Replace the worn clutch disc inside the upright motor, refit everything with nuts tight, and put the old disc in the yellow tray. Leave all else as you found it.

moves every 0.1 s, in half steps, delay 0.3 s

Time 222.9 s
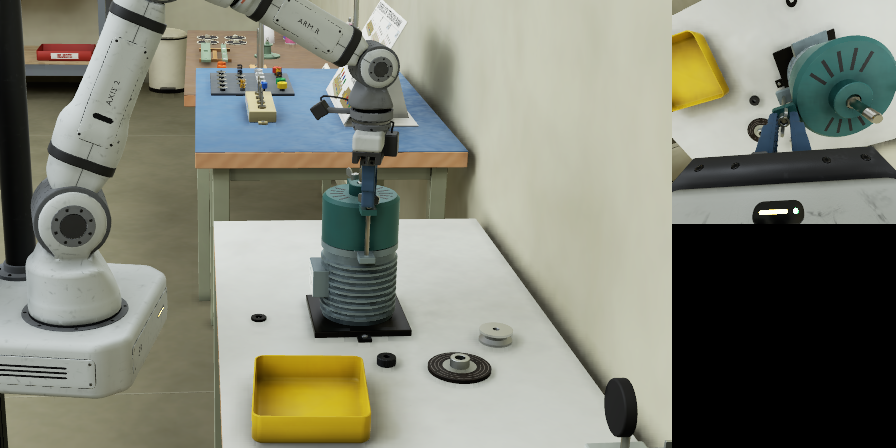C518 R518640695500600500533500594015e437543670

R498504499499618502500
R498504499499618502500
R498504499500618500500
R498504499500618500500
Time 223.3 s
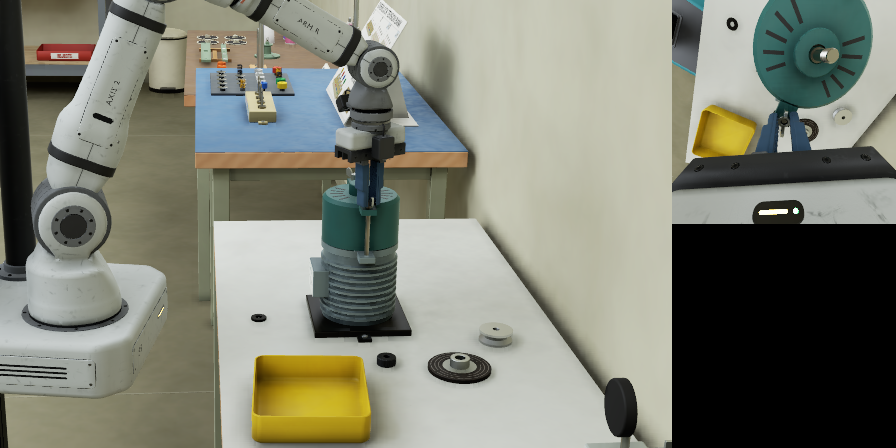C518 R518640695501600500588499548015e437543670

R498504499502618501500
R498504499501618502500
R498504499501618502500
R498504499499618502500
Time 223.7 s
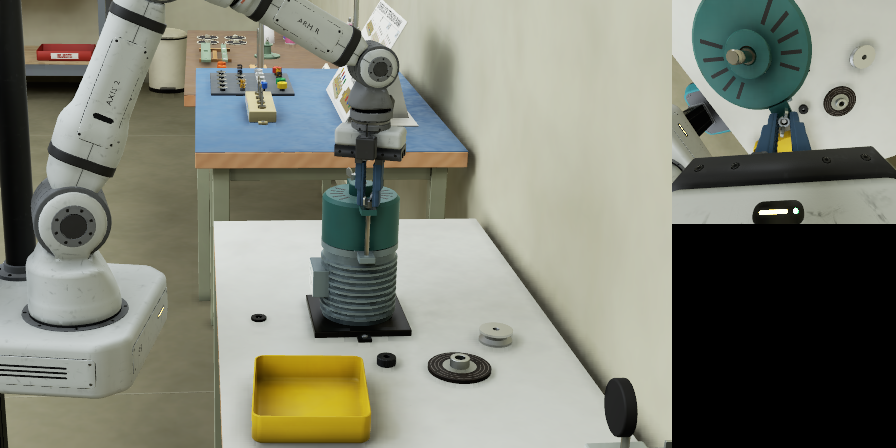C518 R518640695501600500595499467015e437543670

R498504499500618500500
R498504499500620500500
R498504499502620501500
R498502499501618502500
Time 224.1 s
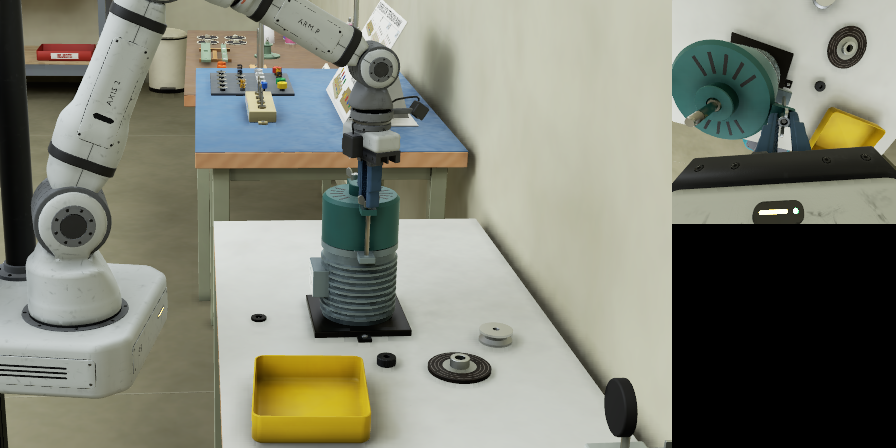C518 R518641695500600500540500408014e437543670

R498502499501618502500
R498502499500618500500
R500502500500618500500
R498502499500618500500
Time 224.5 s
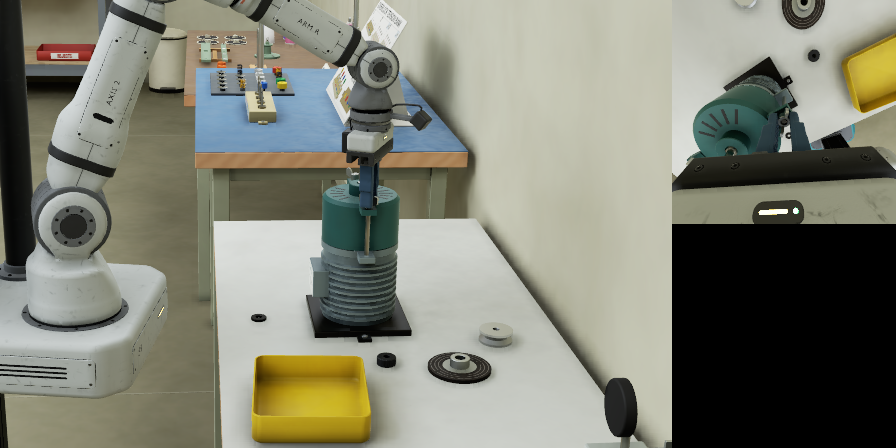C518 R518641695500600500458500409014e437543670

R498502499500618500500
R498502499500618500500
R498502499502618501500
R498502499502618501500
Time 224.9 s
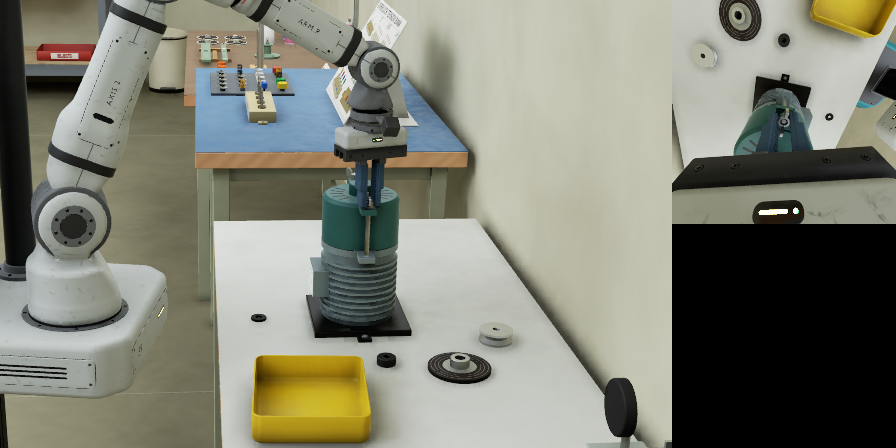C518 R518641695500600500405500470014e437543670

R498502499499618502500
R498502499499610502529
R498502499500572500500
R498502499500530500500
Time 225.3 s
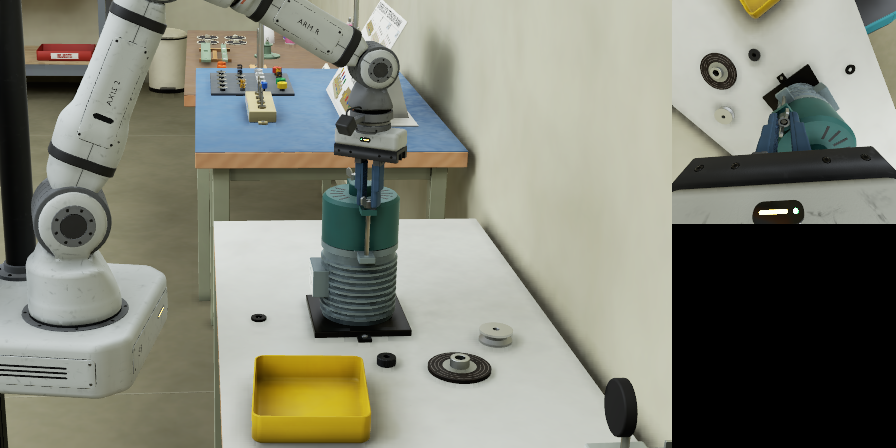C518 R518641695500600500413500550014e437543670

hold
hold
hold
R500500500500492500500
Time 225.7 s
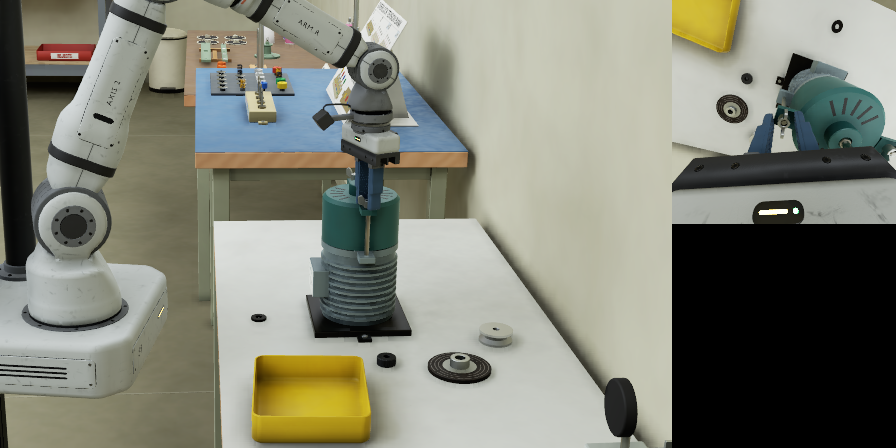C518 R518641695500600500450500587031e437543670

R500500500500454500500
R500498500500412500500
R500498500500388500500
R500498500500384500500
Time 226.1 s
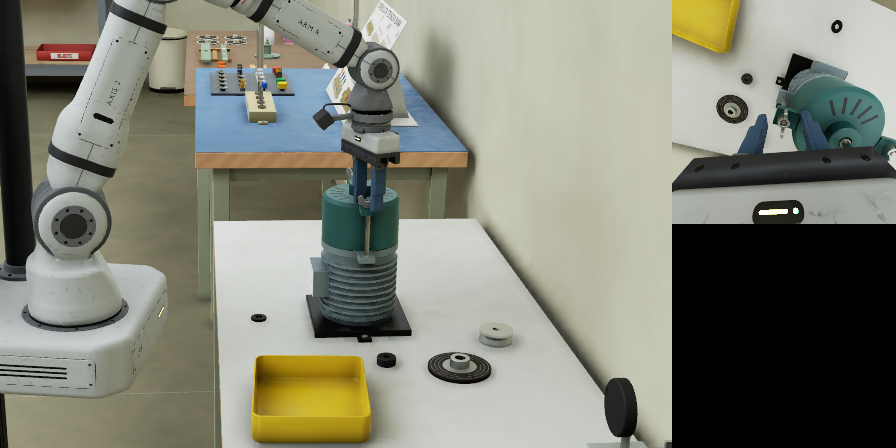C518 R518641695500600500446500584043e437543670

R500500500500384500500
R500500500500384500500
R500500500500384500500
R500500500500384500500
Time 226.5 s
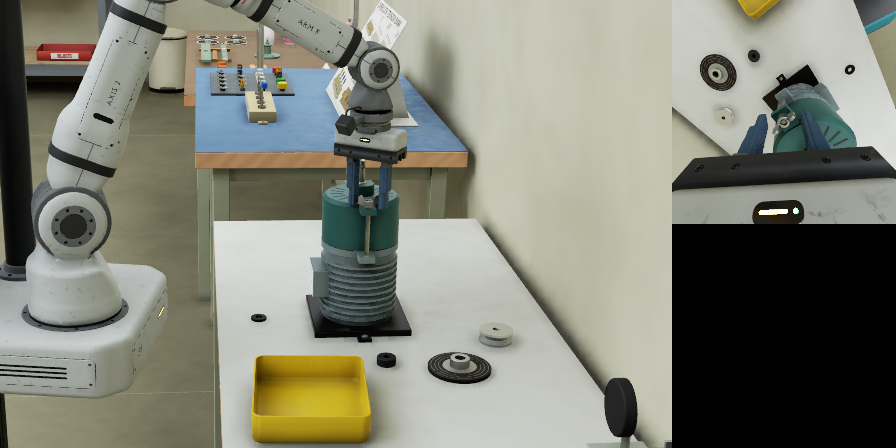C518 R518641695500600500405500532043e437543670

R500500500500384500500
R500500500500384500500
R500500500500384500500
R500498500500382500500
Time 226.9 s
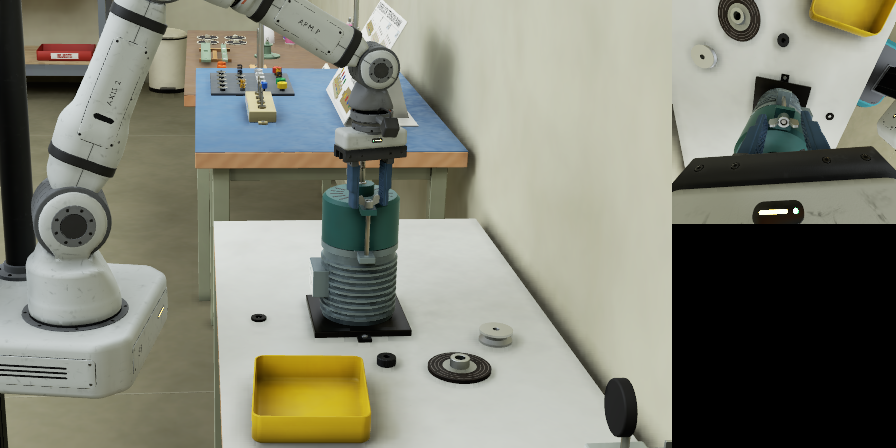C518 R518641695500600500412500452043e437543670

R500498500500382500500
R500498500500384500500
R498500499500384500500
R498500499500384500500
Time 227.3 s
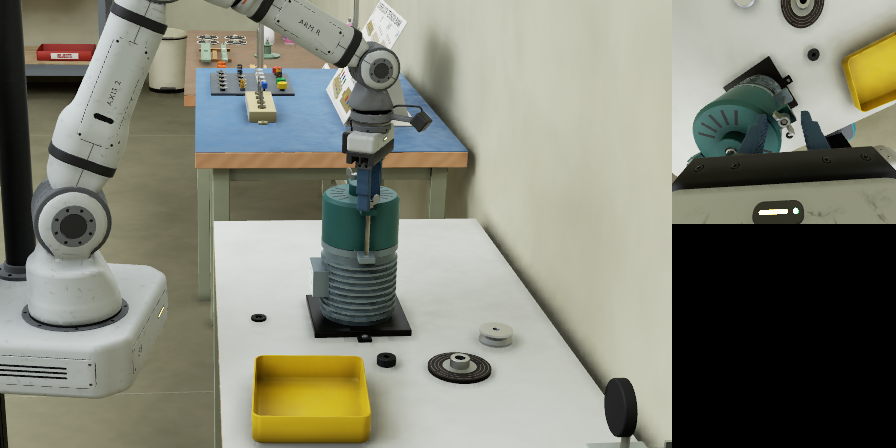C518 R518641695500600500477500403043e437543670

R500500500500384500500
R500500500501384498500
R500500500501382498500
R500498500498382499500
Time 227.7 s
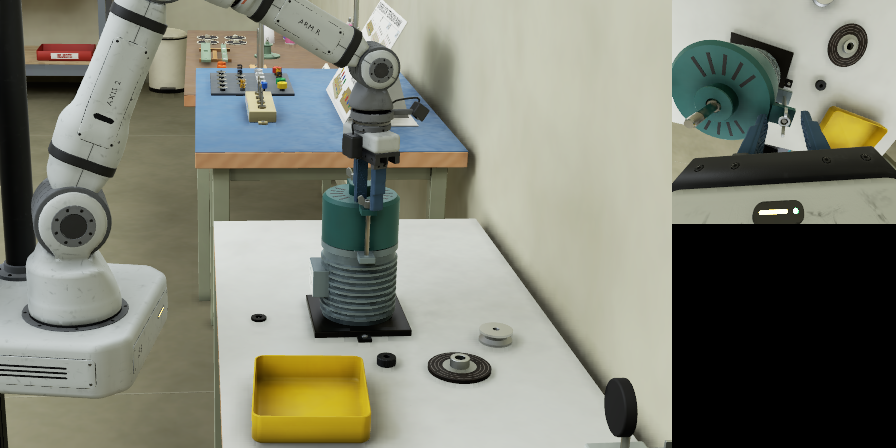C518 R518641695500600500556500417043e437543670

R500498500498384499500
R500500500500384500500
R499500498500384500500
R500500500500384500500
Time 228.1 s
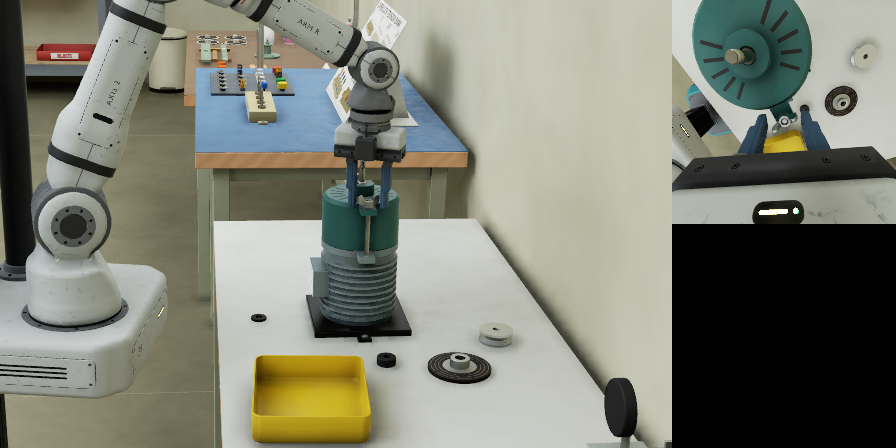C518 R518641695500600500599500487043e437543670

R500500500500384500500
R500498500500384500500
R500498500500386500500
R500500500500394500464
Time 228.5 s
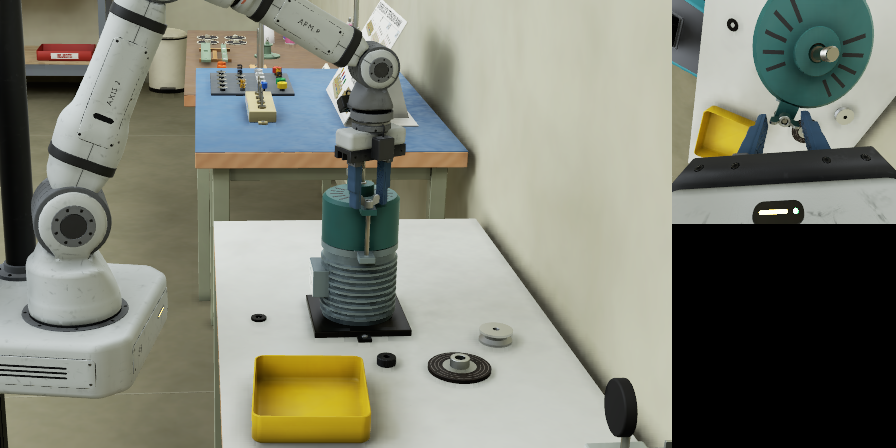C518 R518641695500600500577500564043e437543670

R500500500500430500500
R500500500501470498500
hold
R500500500500498500500
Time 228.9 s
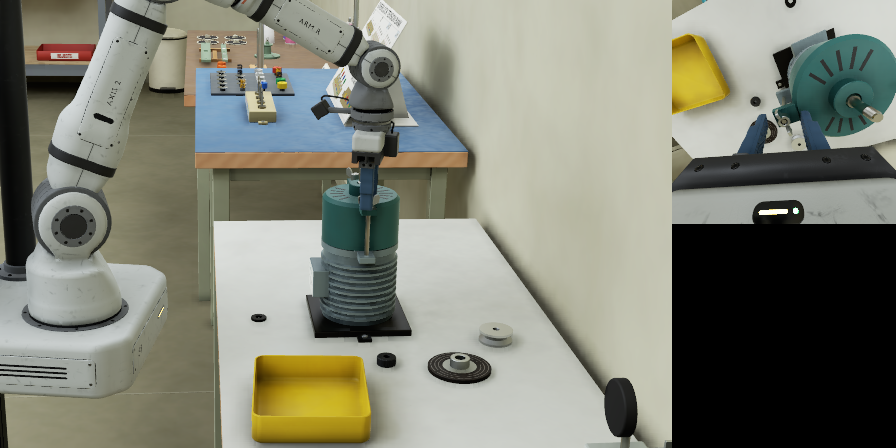C518 R518641695500600500500500600037e437543670

hold
hold
hold
hold
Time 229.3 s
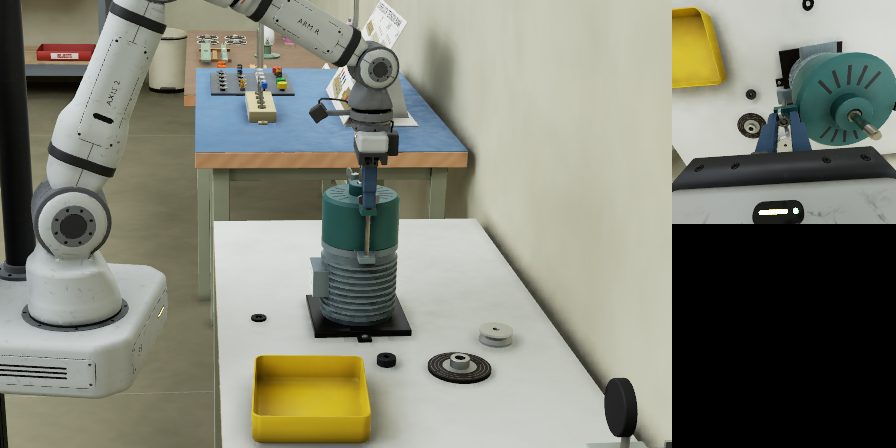C518 R518641695500600500494500600015e437543670

R500500500500548500500
R500500500500594500500
R500500500500614500500
R500500500500616500500
R500500500500616500500
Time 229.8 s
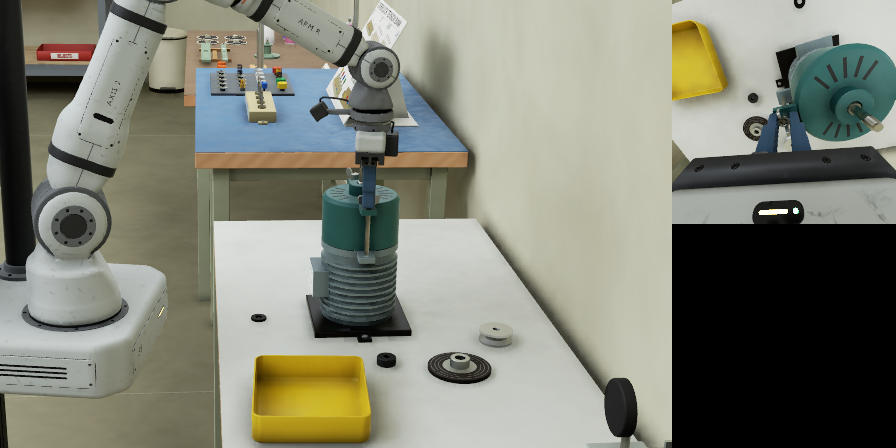C518 R518641695500600500515500599014e437543670

R500500500500616500500
R500500500500616500500
R500500500500618500500
R500500500500618500500
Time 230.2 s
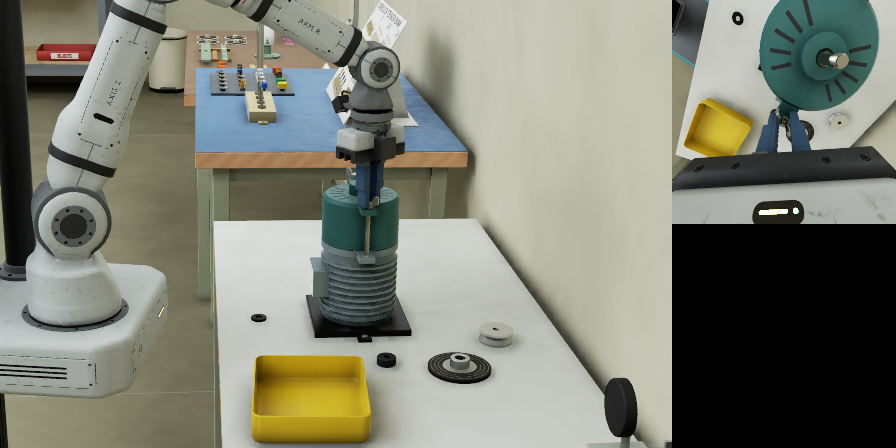C518 R518641695500600500583500556014e437543670

R500500500500616500500
R500500500500616500500
R500500500500616500500
R500500500500618500500
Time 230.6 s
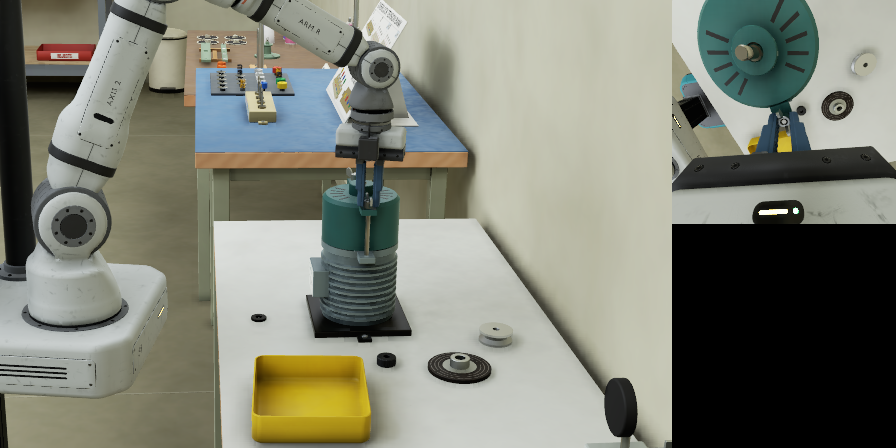C518 R518641695500600500597500476014e437543670

R500500500500618500500
R500500500501618498500
R500500500501616498500
R500500500500616500500
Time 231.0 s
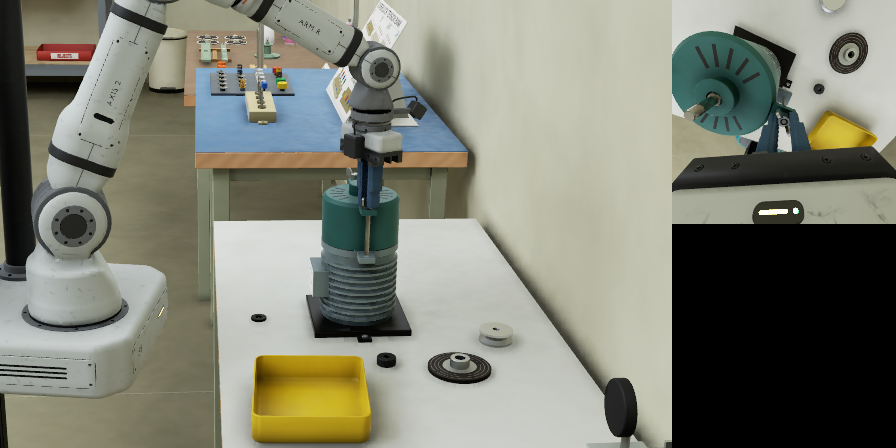C518 R518641695500600500548500412014e438543670

R500500500502616501500
R500500500502616501500
R500500500500618500500
R500500500500618500500
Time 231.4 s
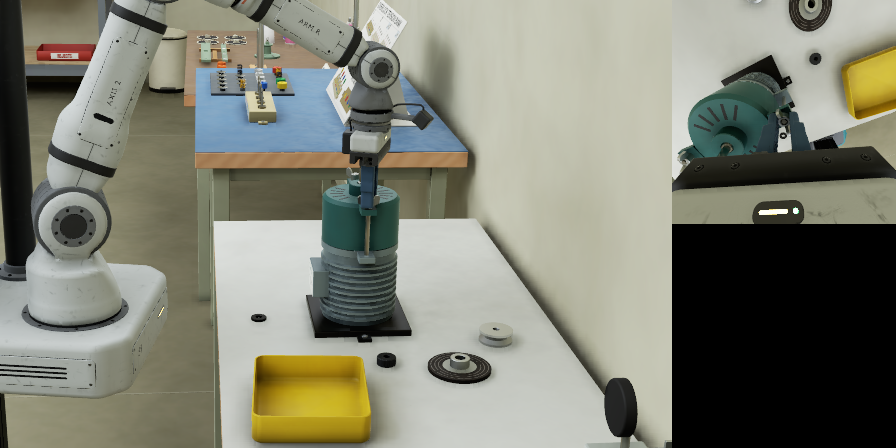C518 R518641695500600500467500405014e437543670

R500500500500616500500
R500500500500616500500
R500500500500616500500
R500500500500616500500
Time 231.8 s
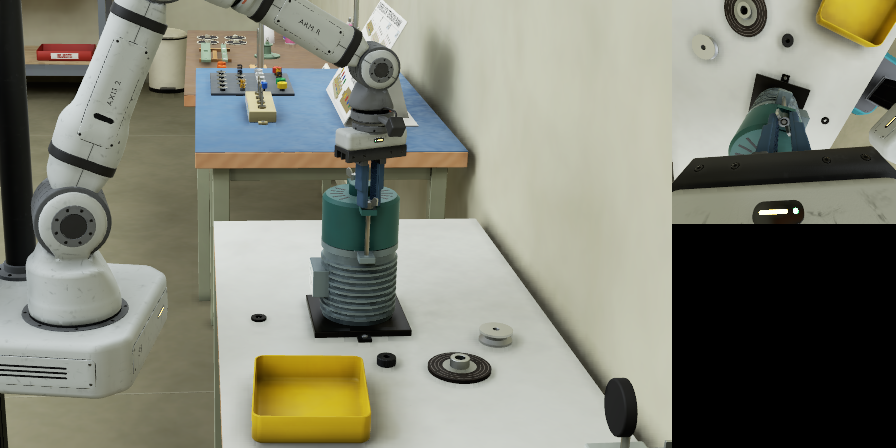C518 R518641695500600500404500470014e437543670

R500500500500618500500
R500500500500618500500
R500500500500610500529
R500500500500570500500
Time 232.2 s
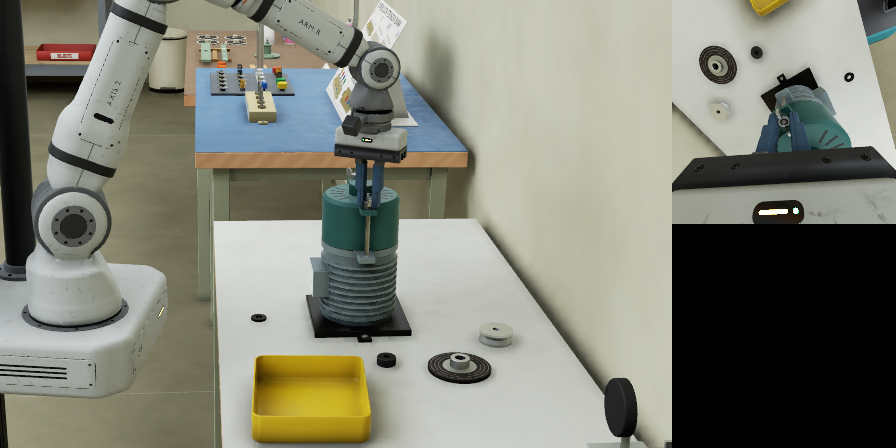C518 R518641695500600500409500541014e438543670

R500500500500528500500
hold
hold
hold
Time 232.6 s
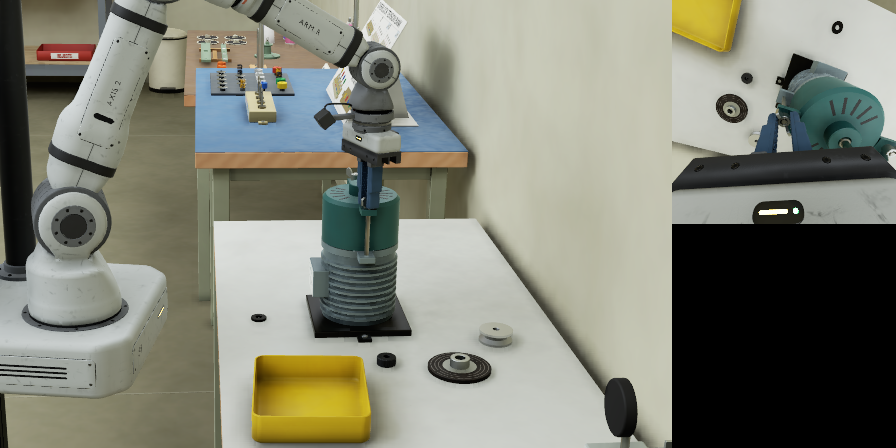C518 R518641695500600500450500587020e438543670

hold
hold
R500500500500492500500
R500500500500454500500
R500498500500412500500
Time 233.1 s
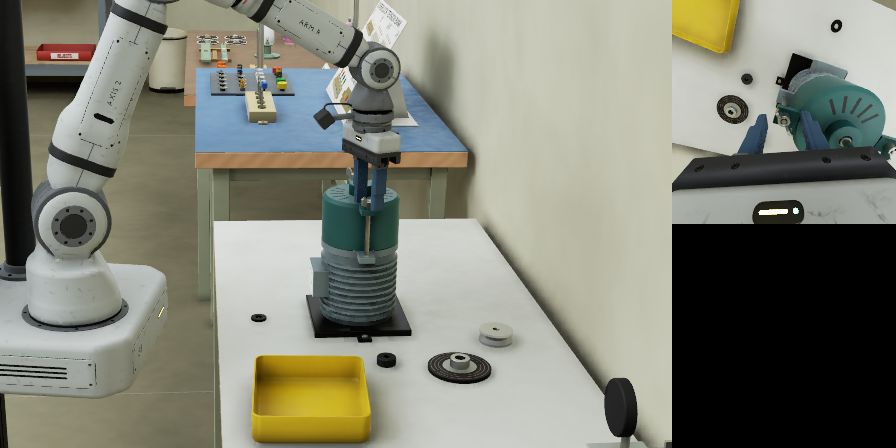C518 R518641695500600500451500587043e438543670

R500498500500388500500
R500500500500384500500
R500500500500384500500
R500500500500384500500
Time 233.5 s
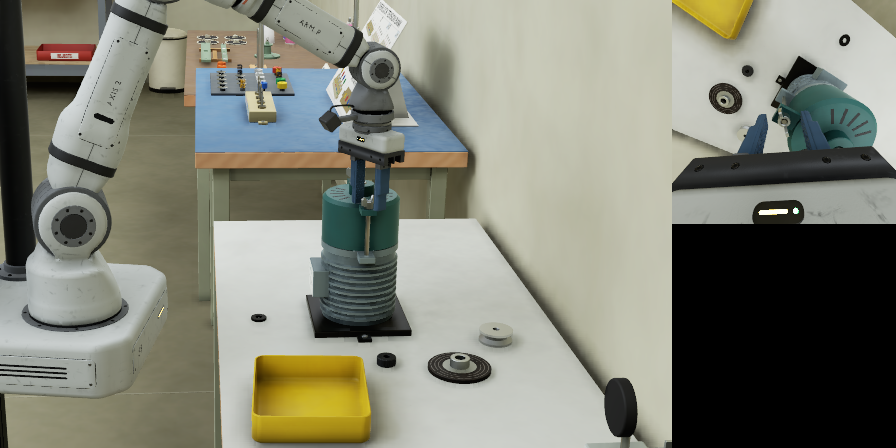C518 R518641695500600500426500568043e438543670

R498500499500384500500
R498500499500384500500
R500500500500382500500
R500498500500382500500
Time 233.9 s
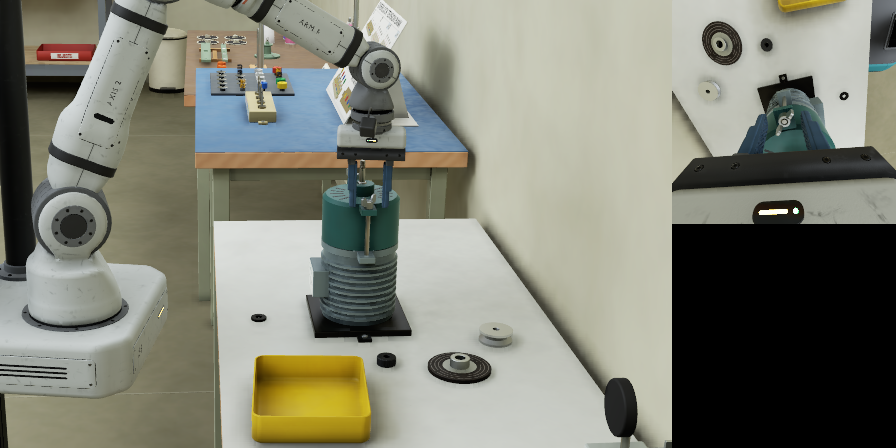C518 R518641695500600500400500491043e438543670

R500500500500384500500
R500500500500384500500
R500500500500384500500
R500498500500384500500
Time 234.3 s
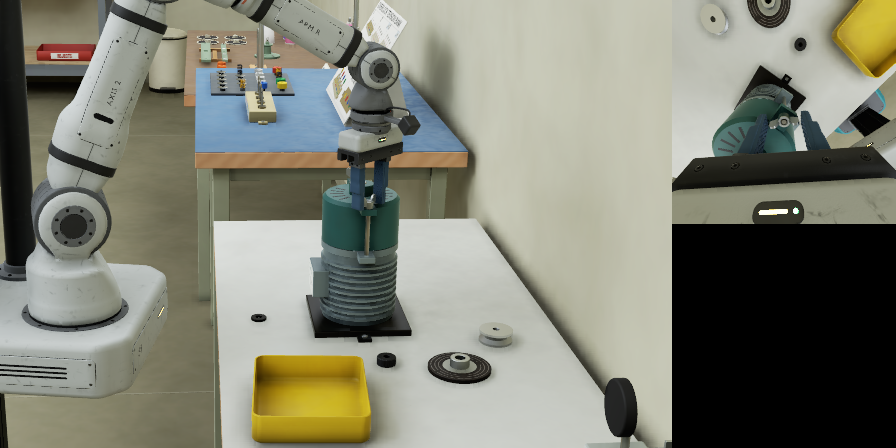C518 R518641695500600500440500420043e437543670

R500498500500384500500
R500500500500384500500
R500500500500384500500
R500500500500382500500
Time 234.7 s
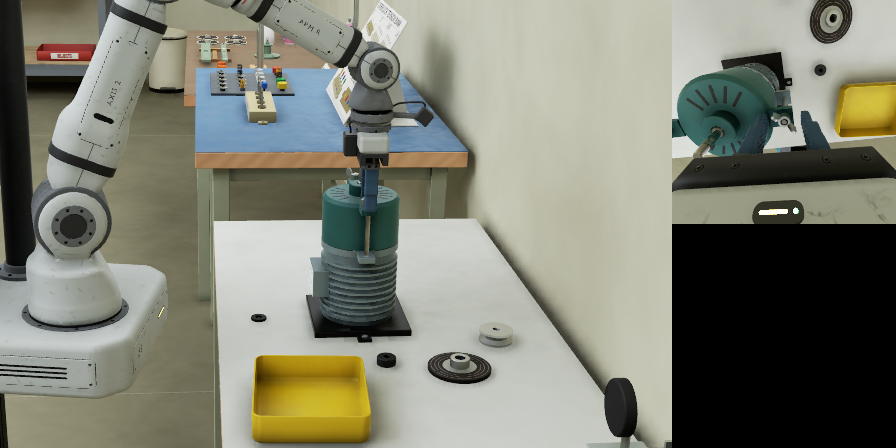C518 R518641695500600500518500402043e437543670

R500500500498382499500
R500500500498384499500
R500500500500384500500
R500500500500384500500
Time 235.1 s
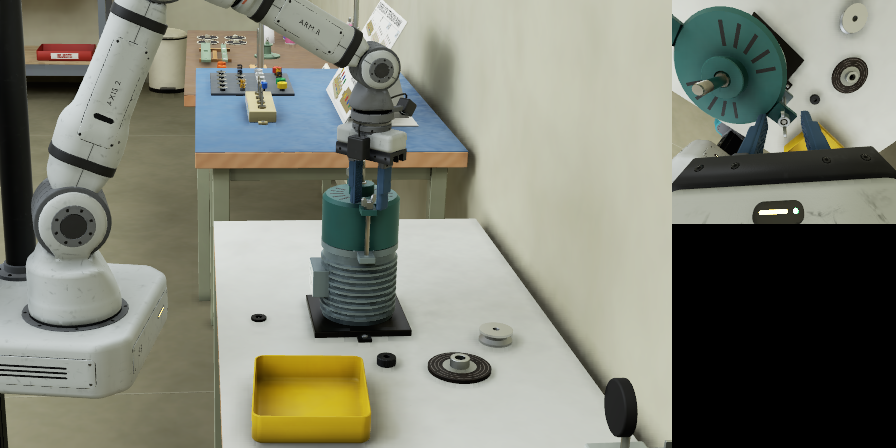C518 R518641695500600500590500457043e438543670

R500500500500384500500
R498498499500384500500
R498498499500384500500
R500500500500384500500
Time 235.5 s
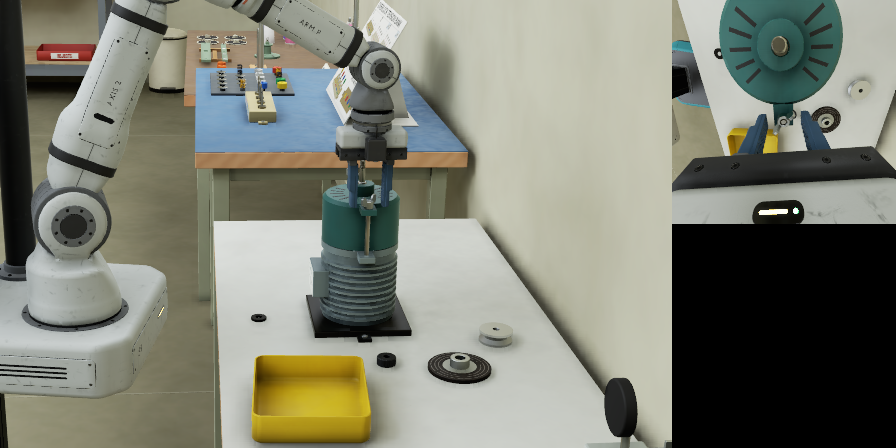C518 R518641695500600500596500527043e438543670

R500500500500386500500
R500500500500394500464
R500500500500430500500
R500500500500468500500
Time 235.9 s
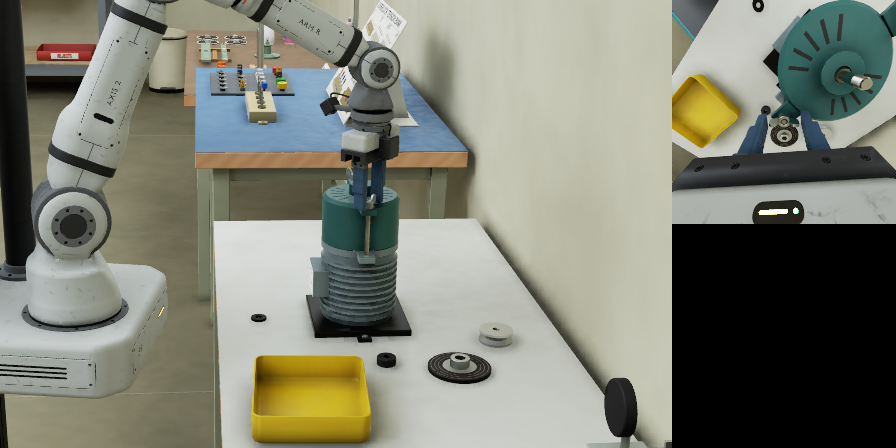C518 R518641695500600500545500589043e438543670

hold
hold
hold
hold
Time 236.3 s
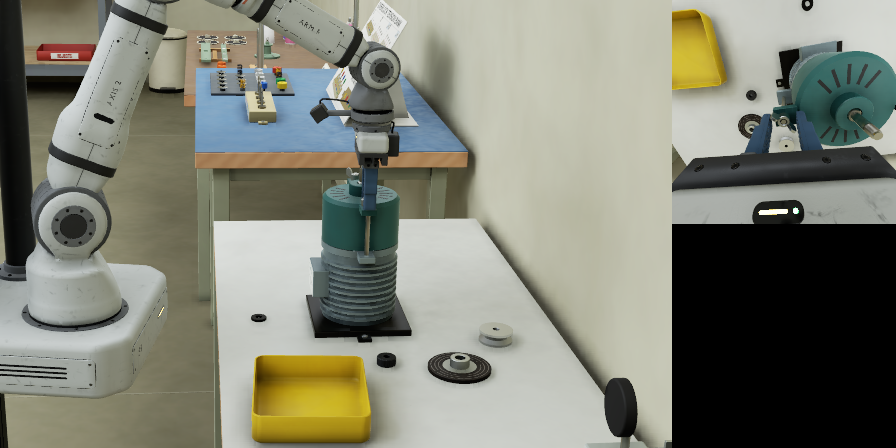C518 R518641695500600499494501600027e438543670

hold
hold
R500500500500546500500
R500500500500592500500
R500500500500616500500
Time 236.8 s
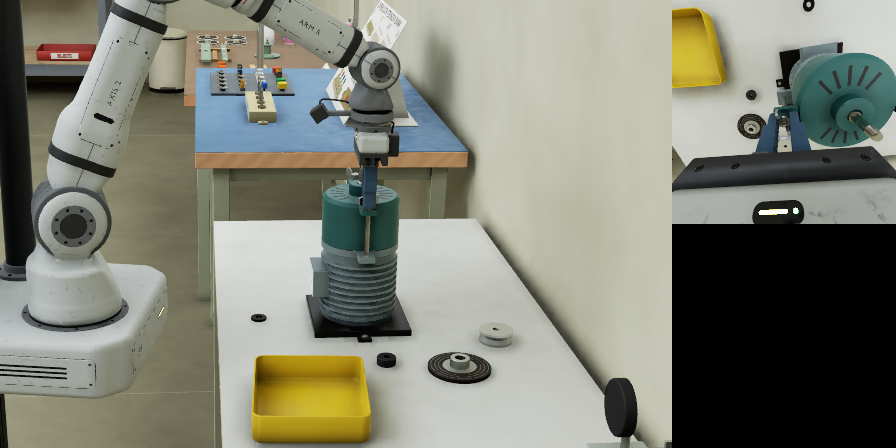C518 R518641695500600500494500600014e438543670

R500500500501618498500
R500500500501616498500
R500500500500616500500
R500500500500616500500
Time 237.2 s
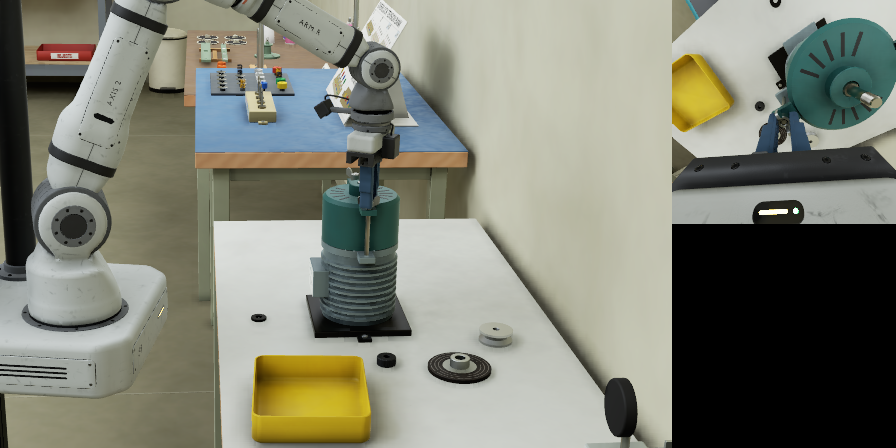C518 R518641695500600500544500590014e438543670

R500500500500618500500
R500500500500618500500
R500500500502616501500
R500500500502616501500
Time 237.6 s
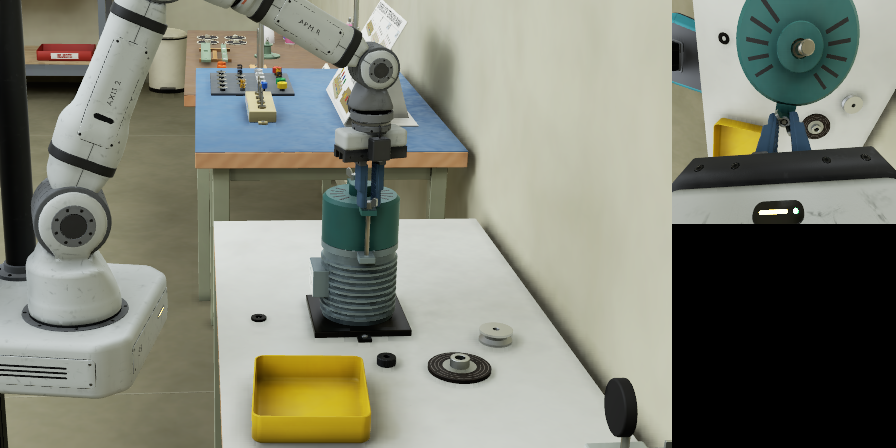C518 R518641695500600500596500528014e437543670

R500500500500618500500
R500500500500618500500
R500500500500616500500
R500500500500616500500
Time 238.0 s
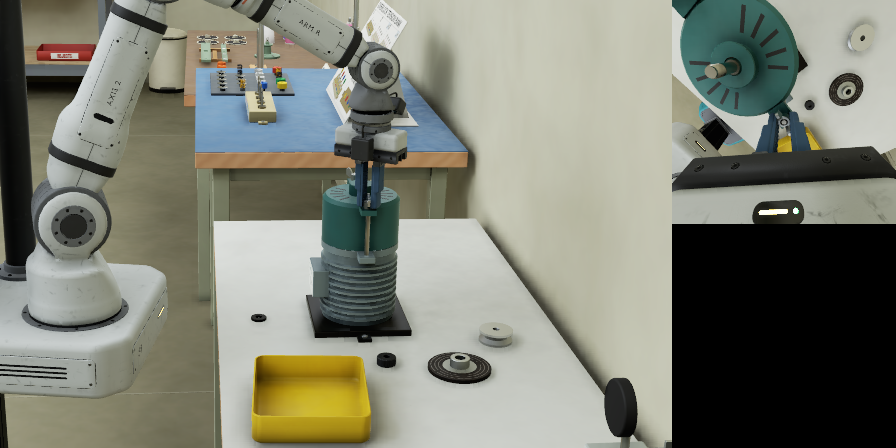C518 R518641695500600500585500448014e438543670

R500500500500616500500
R500500500502618501500
R500500500502618501500
R500500500500618500500
